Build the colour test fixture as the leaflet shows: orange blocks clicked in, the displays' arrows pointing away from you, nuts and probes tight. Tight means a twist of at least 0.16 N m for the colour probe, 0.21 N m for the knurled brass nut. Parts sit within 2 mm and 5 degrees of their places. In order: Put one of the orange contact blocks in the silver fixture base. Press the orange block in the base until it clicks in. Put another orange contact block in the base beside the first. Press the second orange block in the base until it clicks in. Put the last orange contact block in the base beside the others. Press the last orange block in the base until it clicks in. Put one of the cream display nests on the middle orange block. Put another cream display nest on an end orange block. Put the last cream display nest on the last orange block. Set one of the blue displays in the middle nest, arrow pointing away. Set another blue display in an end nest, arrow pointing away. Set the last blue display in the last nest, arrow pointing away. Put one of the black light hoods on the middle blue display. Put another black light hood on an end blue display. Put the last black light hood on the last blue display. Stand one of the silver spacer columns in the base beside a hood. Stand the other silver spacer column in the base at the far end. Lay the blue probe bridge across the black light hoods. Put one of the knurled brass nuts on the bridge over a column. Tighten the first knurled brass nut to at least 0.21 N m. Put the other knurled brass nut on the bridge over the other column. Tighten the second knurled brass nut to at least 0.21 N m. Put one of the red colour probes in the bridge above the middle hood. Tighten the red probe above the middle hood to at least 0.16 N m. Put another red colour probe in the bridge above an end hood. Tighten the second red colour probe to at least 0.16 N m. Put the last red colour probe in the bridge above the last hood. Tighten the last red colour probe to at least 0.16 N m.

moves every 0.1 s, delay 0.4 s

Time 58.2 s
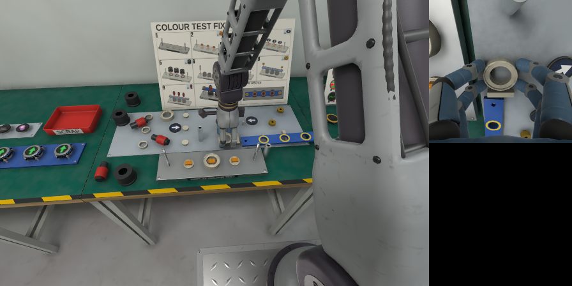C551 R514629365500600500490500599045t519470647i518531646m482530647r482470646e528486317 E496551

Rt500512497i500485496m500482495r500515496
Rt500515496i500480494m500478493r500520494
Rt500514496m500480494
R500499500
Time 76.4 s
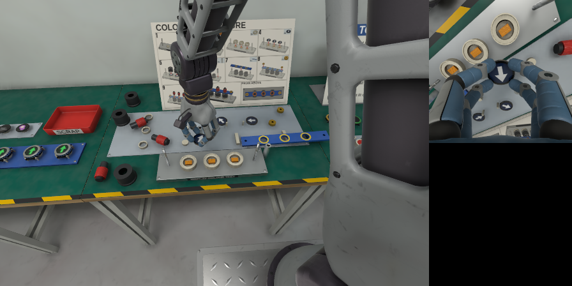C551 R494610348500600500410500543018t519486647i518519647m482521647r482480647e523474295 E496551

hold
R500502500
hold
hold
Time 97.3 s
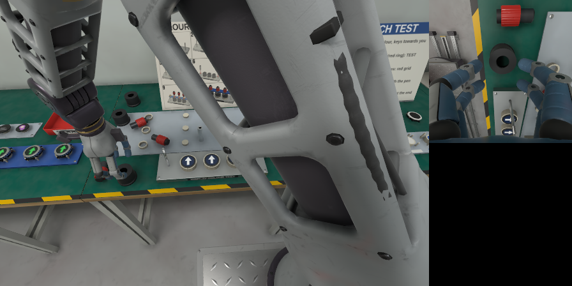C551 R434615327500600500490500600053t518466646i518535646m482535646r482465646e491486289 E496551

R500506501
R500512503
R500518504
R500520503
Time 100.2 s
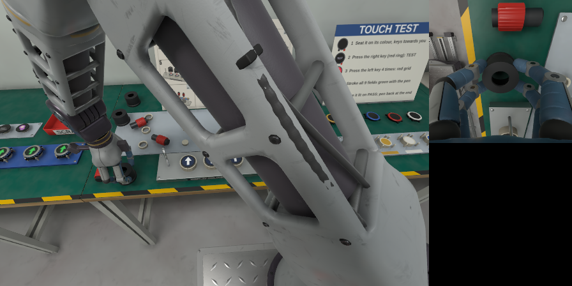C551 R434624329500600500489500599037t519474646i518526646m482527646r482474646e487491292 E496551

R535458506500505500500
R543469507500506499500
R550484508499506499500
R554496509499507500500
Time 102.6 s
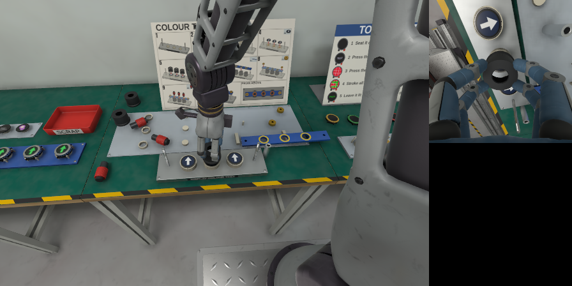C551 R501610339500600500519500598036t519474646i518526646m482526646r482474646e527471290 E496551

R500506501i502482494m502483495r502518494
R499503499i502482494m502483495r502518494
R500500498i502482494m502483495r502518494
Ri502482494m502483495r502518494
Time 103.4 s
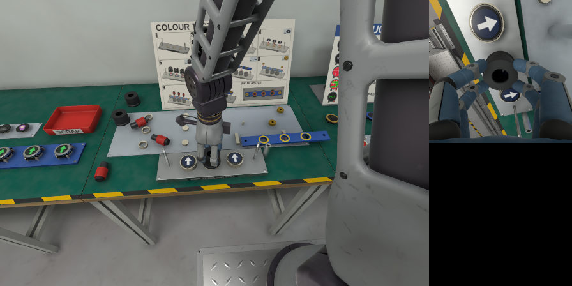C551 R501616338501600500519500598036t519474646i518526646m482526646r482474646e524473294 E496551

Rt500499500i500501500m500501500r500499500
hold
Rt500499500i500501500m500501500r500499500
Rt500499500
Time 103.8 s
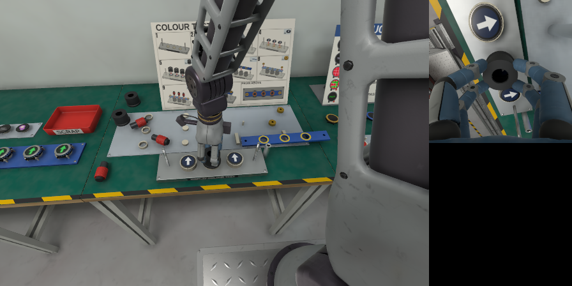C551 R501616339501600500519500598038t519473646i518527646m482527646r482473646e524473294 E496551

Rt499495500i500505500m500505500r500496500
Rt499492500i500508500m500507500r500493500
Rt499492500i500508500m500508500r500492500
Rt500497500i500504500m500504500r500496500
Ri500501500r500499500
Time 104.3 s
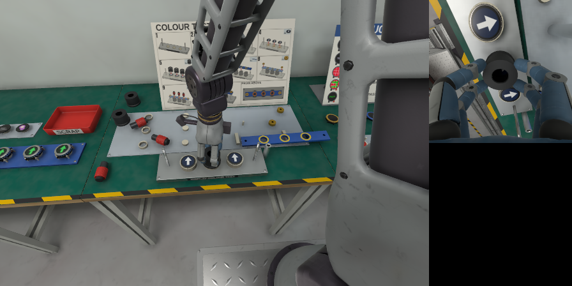C551 R501616339501600500519500598042t520471646i518529646m482528646r482471646e524473294 E496551

Ri500499500
hold
hold
R500494500
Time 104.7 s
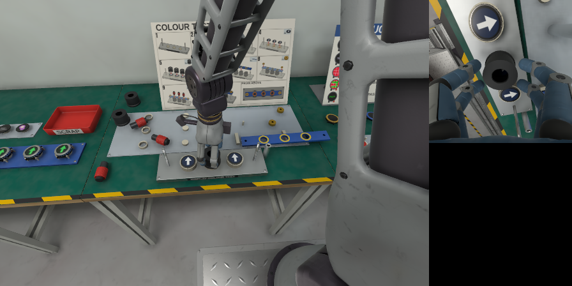C551 R501616339501600500519500598055t519464646i518536646m482535646r482464646e524473294 E496551

R500487500
R498478501
R494474503
R480477511500498500500
R465485521500496500500
R456494525500496500500
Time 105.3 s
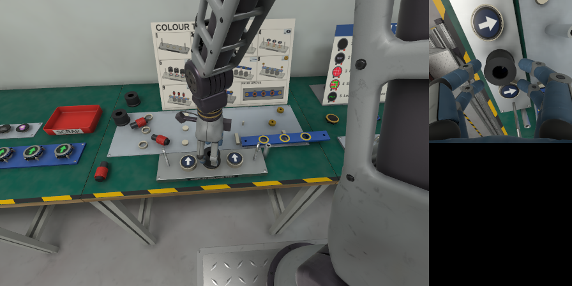C551 R501611339501600500519500598055t519464646i518535646m482535646r482464646e526471290 E496551

R453498527500496501500
R452500528500495501500
R452500528500495500500
R452500527500496500500
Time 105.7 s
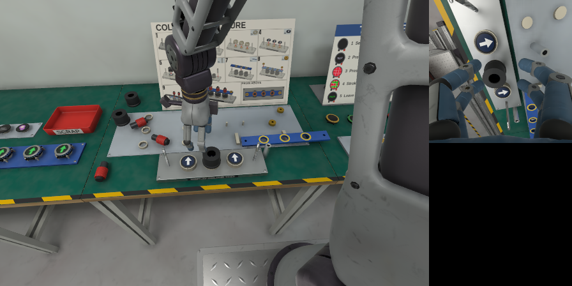C551 R488604347501600500515500599055t519464646i518535646m482535646r482464646e522472291 E496551

R453500527500496501500
R453500527500495501500
R452500528500495501500
R452500528501496501500
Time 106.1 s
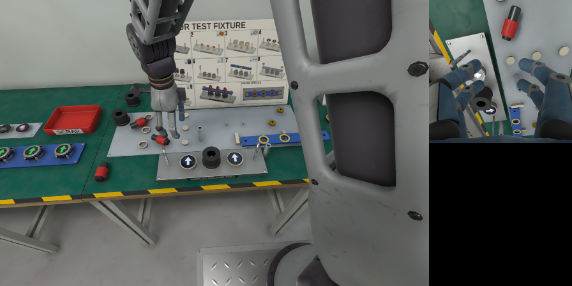C551 R467604359501600500508500600055t519464646i518535646m482535646r482464646e510481301 E496551

R453500528501496501500
R452500527500495500500
R453501527500495500500
R453505527501496501500
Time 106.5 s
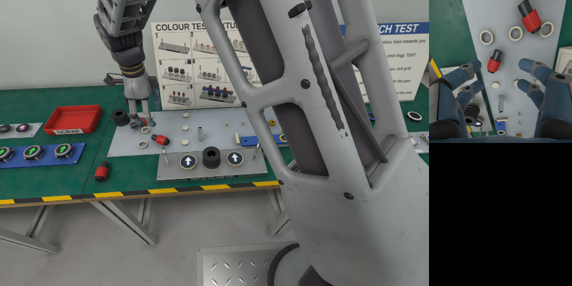C551 R449604370501600499502501600055t519464646i518535646m482535646r482464646e501489307 E496551

R454509527501496501500
R462517523500496501500
R471523517
R482521510501499501500
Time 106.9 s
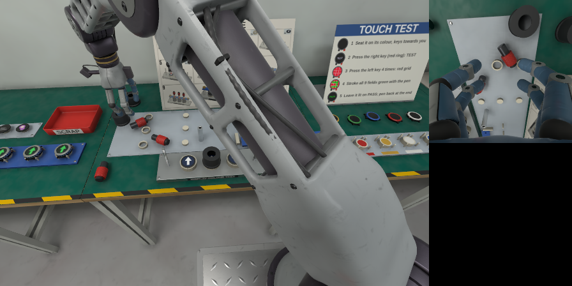C551 R426604384501600500494500600055t519464646i518535646m482535646r482464646e486511318 E496551

R491515505501499501500
R497506502
hold
R500500500
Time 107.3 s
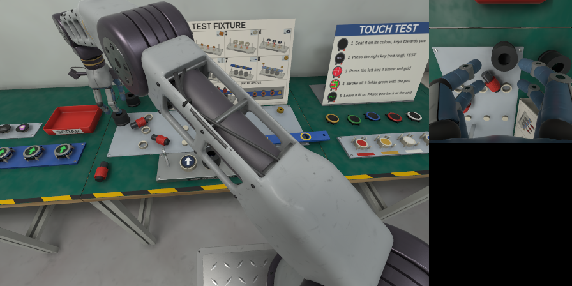C551 R413612391501600499491501600055t519464646i518535646m482535646r482464646e478531323 E496551

hold
R500501500
R500506501
R500512501
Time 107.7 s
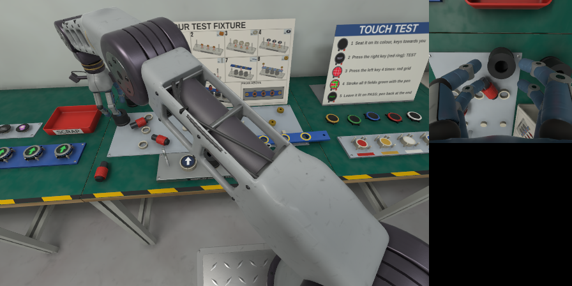C551 R412615392500600500490500599055t519464646i518535646m482535646r482464646e476536324 E496551

R500518502
R500520501
R500518501
R500512500
R500506500
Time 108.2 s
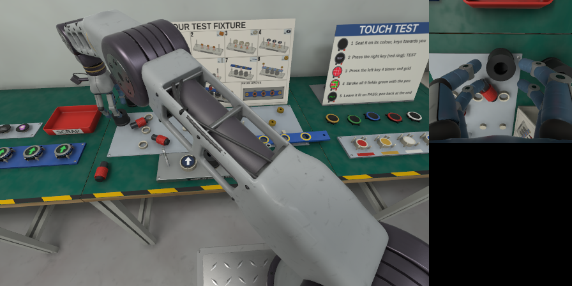C551 R412618392500600500490500599055t519464646i518535646m482535646r482464646e476538325 E496551

hold
hold
hold
Rt500502500i500498500m500499500r500501500
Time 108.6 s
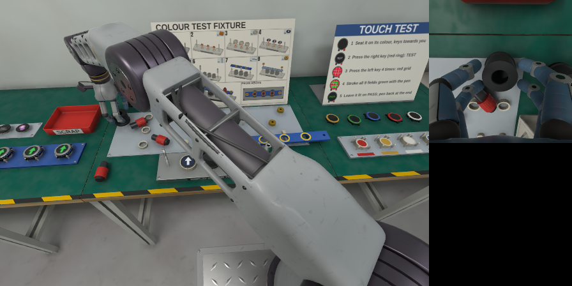C551 R412625393500600500490500599055t519464646i518535646m482535646r482464646e476541326 E496551

Rt500505500i500495500m500495500r500505500
hold
Rt500505500i500495500m500495500r500505500
Rt500505500i500495500m500496500r500505500
Rt500505500i500495500m500496500r500505500
Rt500505500i500495500m500496500r500505500
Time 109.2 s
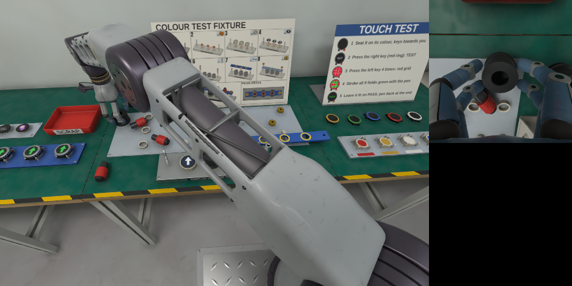C551 R412625393500600500490500599049t519467646i518533646m482533646r482467646e476541326 E496551

Rt499500500i500501500m500496500r500505500
Rt500503499i500495499m500496499r500504499
Rt500509497i500487496m500488497r500511497
Rt500511497i500484495m500486496r500514496
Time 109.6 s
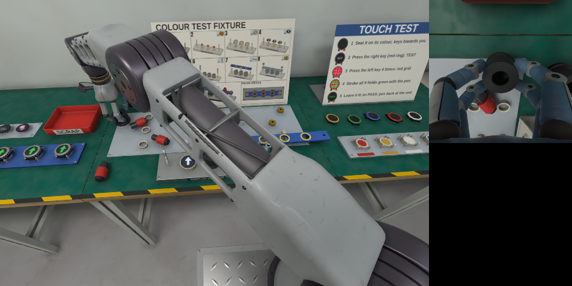C551 R412625393500600500490500599040t518472647i518529647m482528647r482473647e476541326 E496551

Ri500485496
R500499500
R500494500
R500487500
R501478499
R504470497
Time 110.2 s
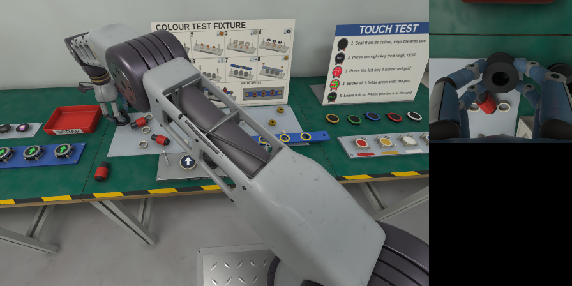C551 R412625393500600500490500599037t519474646i518526646m482527646r482474646e476541326 E496551

R512464491
R522465483
R532475476m500486496r500515496
R540489470500501499500t500511497i500484496m500484496r500517495
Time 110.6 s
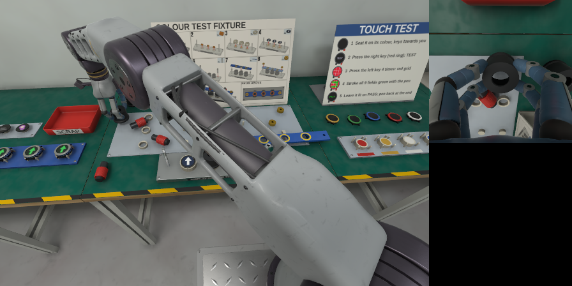C551 R412618392500600500490500599037t519474646i518526646m482527646r482474646e477535324 E496551

R544497466t500512496i500482495m500482495r500519494
R545499466t499513496i500481494m500481494
R545500467r500519494
R545500466
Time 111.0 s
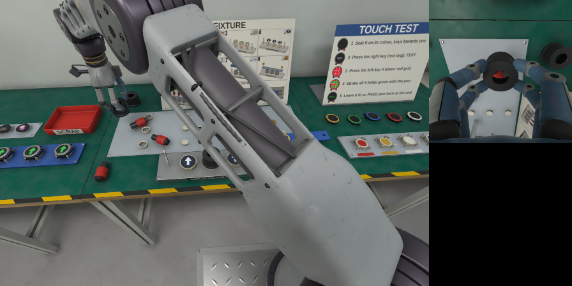C551 R423606384500600500490500600036t519474646i518526646m482527646r482474646e486510316 E496551

R544500466499501499500
R544500466
R544500467
R544500467
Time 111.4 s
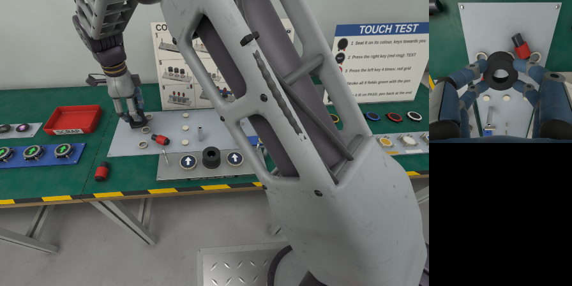C551 R440605371500600501491499600035t519475646i518526646m482526646r482474646e495495309 E496551

R544500467499501500500
R543501467t500508498i500487497m500488497r500513496
R539504471t500510497i500485496m500486496r500515495
R531508476t499511497i500483495m500483495r500517495
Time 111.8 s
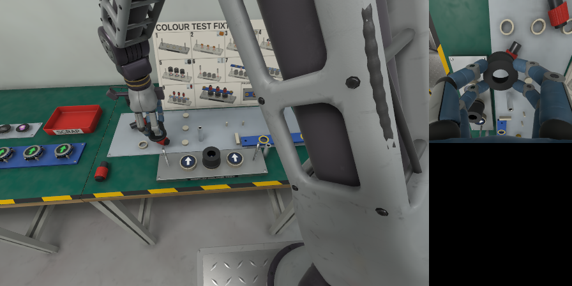C551 R459605356500600500492500600035t519475646i518526646m482526646r482474646e507482299 E496551

R518511486t499508498i500487497m500488497r500513497
R507512495500501499500
R502508499
Rr500514496
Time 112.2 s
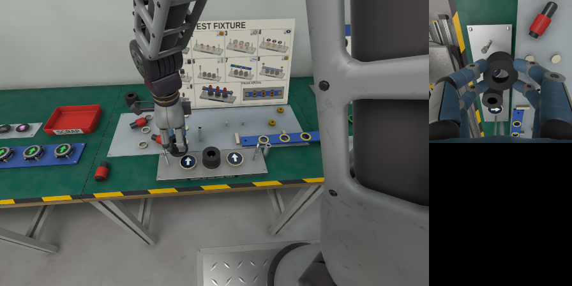C551 R477606341500600500493500600036t519475646i518526646m482527646r482474646e517473291 E496551

hold
hold
hold
R499504500
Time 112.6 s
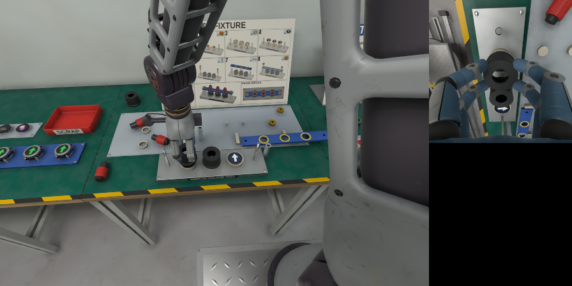C551 R482610337500600500493500600036t519474646i518526646m482527646r482473646e518473290 E496551

R499509500
R500511500
R500510500500500501500
R500509501
R500507501
R500504500
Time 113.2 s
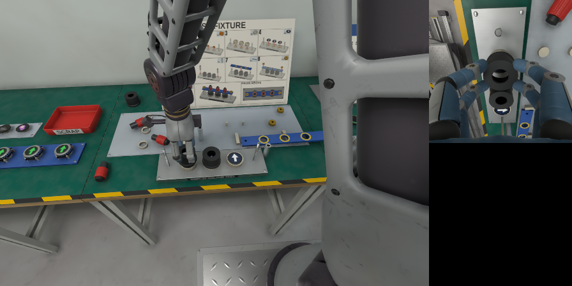C551 R482612338501600500493500600036t519474646i518526646m482527646r482473646e517474291 E496551

R499501499
R500500499
R501500500
hold
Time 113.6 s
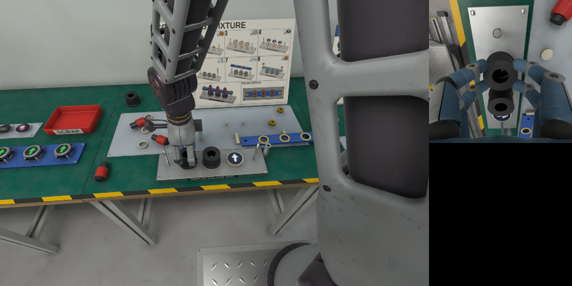C551 R482616338500600500493500600036t519474646i518526646m482527646r482473646e515476294 E496551

R500500500t500507498i500490497m500491498r500510497
Rt500502499i500497499m500497499r500504499
Rt500499500i500501500m500501500r500499500
hold
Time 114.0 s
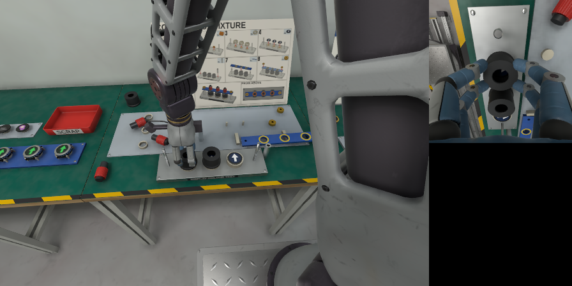C551 R482616338500600500493500600036t519474646i518526646m482527646r482473646e515476294 E496551

Rt500499500r500499500
Rt500499500i500501500m500501500r500499500
Rt500497500i500503500m500503500r500497500
Rt499492500i500508500m500508500r500493500
Rr500493500
Rt499496500i500505500m500504500r500496500
Rt500499500
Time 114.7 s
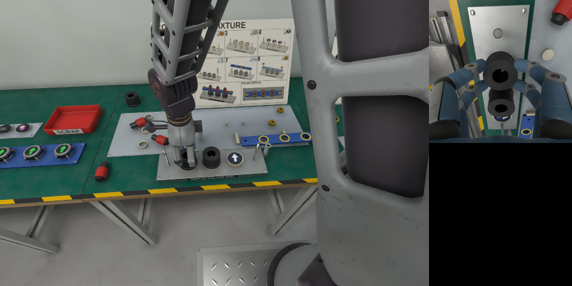C551 R482616338500600500493500600041t519472646i518528647m482529646r482471646e515476294 E496551

hold
hold
R500493500
R500486500
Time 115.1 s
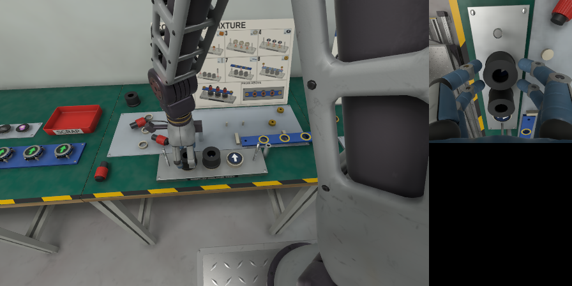C551 R482616338500600500493500600054t518465646i518535647m482535646r482465646e515476294 E496551

R500482500
R500484500
R500490500
hold
hold
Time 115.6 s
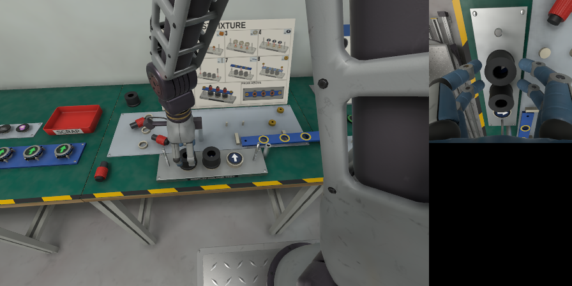C551 R482611338500600500493500600055t518465646i518535647m482535646r482465646e518474291 E496551

hold
B500504500
B500515501
B499530502
B499543503
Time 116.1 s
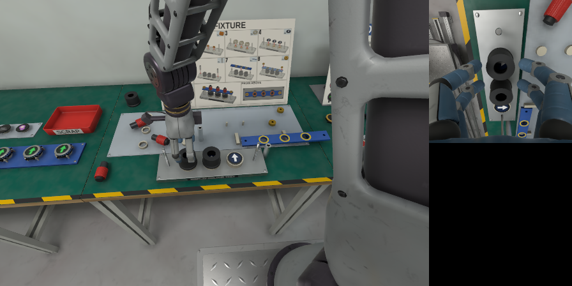C551 R482609338500600500493500600055t518465646i518535647m482535646r482465646e519473289 E496551

B500552503
B500557503
B500558504
B500552504
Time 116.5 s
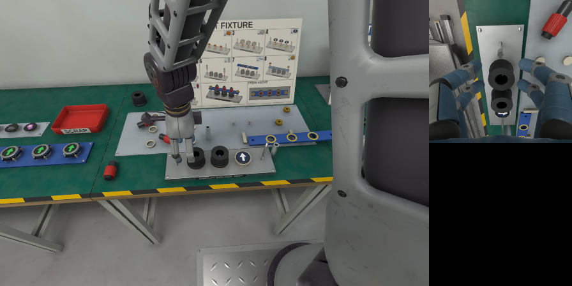C551 R482609338500600500493500600055t518465646i518535647m482535646r482465646e519473290 E496551

B500542503
B500529501
B500514501
hold
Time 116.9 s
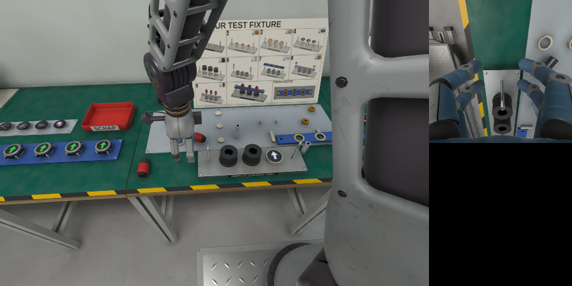C551 R482609338500600500493500600055t518465646i518535647m482535646r482465646e522473290 E496551

hold
hold
hold
hold
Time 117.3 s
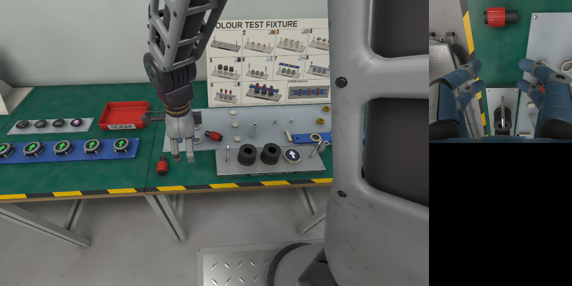C551 R482609338500600500493500600055t518465646i518535647m482535646r482465646e519473290 E496551

R499501506
R497501515500501500500
R493502529500502500500
R491503540500502500500
R489505550500502500500
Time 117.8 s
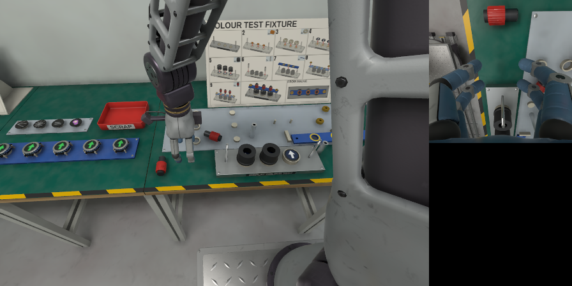C551 R482609338500600500493500600055t518465646i518535647m482535646r482465646e519473290 E496551

R488504555500503500500
R487505557500503500500
R487504557501503500500
R488504558501503500500
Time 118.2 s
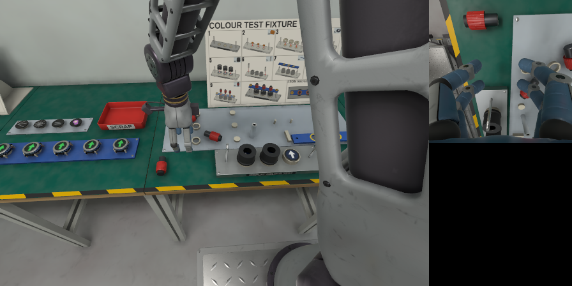C551 R480610349500600500496500600055t518465646i518535647m482535646r482465646e516477297 E496551

R488504557501503500500
R488505557501503500500
R487505557501503500500
R487505557501503500500
